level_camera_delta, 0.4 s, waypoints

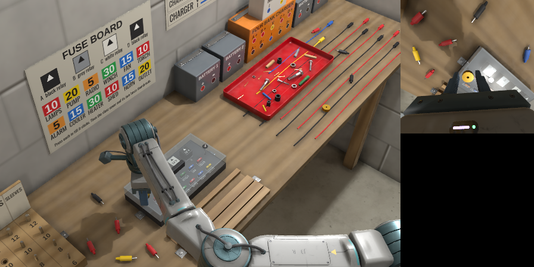R -136 1075 808, 0 100 0, -5 0 100, 38. Base. Camera 1150, 1 72 69, 100 -1 0

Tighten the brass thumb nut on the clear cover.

R500500500500401500499 B500500500
